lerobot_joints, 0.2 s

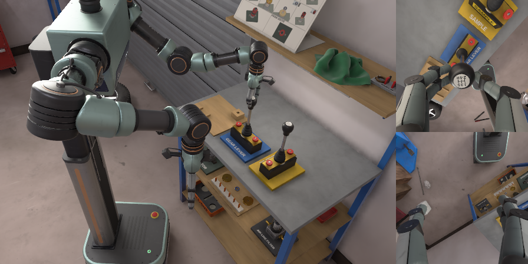R joints -17 112 121 -80 65 122, 395 -408 380, 0 0 -100, 0 100 0, 126, tips 0 -75 146, 12 74 147, -12 74 147. L joints 46 -11 62 -8 -107 73, 628 145 273, 0 1 -100, -37 -93 -1, 38, tips 0 28 145, 12 -27 146, -12 -26 146. Torso joints 941. Base. Camera 419 -1028 1152, -1 74 -68, 100 3 2
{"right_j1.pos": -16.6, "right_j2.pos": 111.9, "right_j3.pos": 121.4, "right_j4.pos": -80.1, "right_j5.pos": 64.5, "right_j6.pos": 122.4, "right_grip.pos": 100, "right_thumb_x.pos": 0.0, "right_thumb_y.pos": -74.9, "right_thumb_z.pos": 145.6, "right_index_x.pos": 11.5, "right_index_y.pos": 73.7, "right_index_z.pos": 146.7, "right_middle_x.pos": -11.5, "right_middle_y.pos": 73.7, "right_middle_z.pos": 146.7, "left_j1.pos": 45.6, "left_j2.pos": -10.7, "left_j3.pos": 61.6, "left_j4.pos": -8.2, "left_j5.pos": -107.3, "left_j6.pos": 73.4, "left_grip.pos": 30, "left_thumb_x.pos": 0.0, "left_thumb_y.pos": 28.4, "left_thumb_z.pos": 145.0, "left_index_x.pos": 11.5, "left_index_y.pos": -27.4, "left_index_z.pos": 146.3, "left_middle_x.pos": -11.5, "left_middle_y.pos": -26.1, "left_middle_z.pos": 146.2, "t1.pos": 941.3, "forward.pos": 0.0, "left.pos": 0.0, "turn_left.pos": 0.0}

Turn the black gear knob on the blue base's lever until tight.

{"right_j1.pos": -16.5, "right_j2.pos": 111.7, "right_j3.pos": 121.5, "right_j4.pos": -80.2, "right_j5.pos": 64.7, "right_j6.pos": 122.5, "right_grip.pos": 100, "right_thumb_x.pos": 0.0, "right_thumb_y.pos": -74.9, "right_thumb_z.pos": 145.6, "right_index_x.pos": 11.5, "right_index_y.pos": 73.6, "right_index_z.pos": 146.8, "right_middle_x.pos": -11.5, "right_middle_y.pos": 73.6, "right_middle_z.pos": 146.8, "left_j1.pos": 45.4, "left_j2.pos": -10.6, "left_j3.pos": 62.1, "left_j4.pos": -8.1, "left_j5.pos": -107.4, "left_j6.pos": 46.8, "left_grip.pos": 18, "left_thumb_x.pos": 0.0, "left_thumb_y.pos": 8.7, "left_thumb_z.pos": 138.5, "left_index_x.pos": 11.5, "left_index_y.pos": -11.6, "left_index_z.pos": 142.5, "left_middle_x.pos": -11.5, "left_middle_y.pos": -12.4, "left_middle_z.pos": 142.4, "t1.pos": 941.4, "forward.pos": -0.1, "left.pos": 0.0, "turn_left.pos": 0.0}
